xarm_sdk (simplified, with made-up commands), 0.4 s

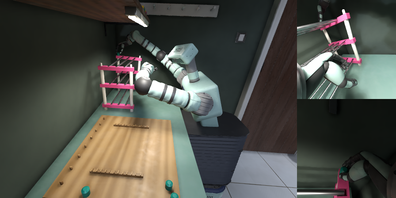R 720 -372 353, 23 49 -84, 91 -42 0, 20, tips 12 27 105, 18 59 108, 2 60 108. L 484 -201 160, -16 -42 -89, -75 63 -17, 40, tips 13 -11 105, 17 -64 105, 4 -65 106. Base. Camera 391 875 512, 4 -90 -42, -100 -6 4
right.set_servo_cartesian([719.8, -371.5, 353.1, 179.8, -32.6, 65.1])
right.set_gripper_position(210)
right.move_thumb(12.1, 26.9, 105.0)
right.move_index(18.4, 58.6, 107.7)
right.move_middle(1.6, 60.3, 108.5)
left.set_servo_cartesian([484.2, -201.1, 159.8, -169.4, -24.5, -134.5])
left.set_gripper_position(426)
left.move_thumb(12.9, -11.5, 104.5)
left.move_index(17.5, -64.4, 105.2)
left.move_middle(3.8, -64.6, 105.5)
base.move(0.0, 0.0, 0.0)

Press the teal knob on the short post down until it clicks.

right.set_servo_cartesian([723.2, -370.9, 349.2, 180.9, -32.1, 64.5])
right.set_gripper_position(53)
right.move_thumb(13.0, 36.1, 102.7)
right.move_index(17.9, 54.6, 107.1)
right.move_middle(2.2, 55.4, 107.3)
left.set_gripper_position(428)
left.move_thumb(12.7, -11.0, 104.4)
left.move_index(17.7, -65.3, 105.9)
left.move_middle(3.9, -64.7, 105.2)
base.move(0.0, -0.1, 0.0)
